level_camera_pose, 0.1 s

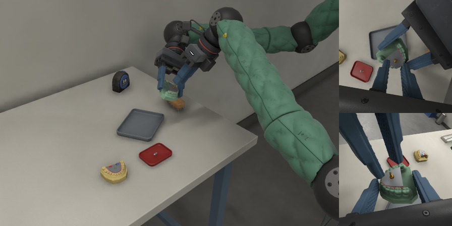R 10 501 871, -10 52 -85, -82 -52 -23, 60. L 40 463 865, -55 83 8, 59 31 75, 22. Camera 629, 1 56 83, 100 -2 0
R503625468490552415418448477060 L510616466445583508559531575022

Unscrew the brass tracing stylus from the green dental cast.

R502626467490552415418448477050
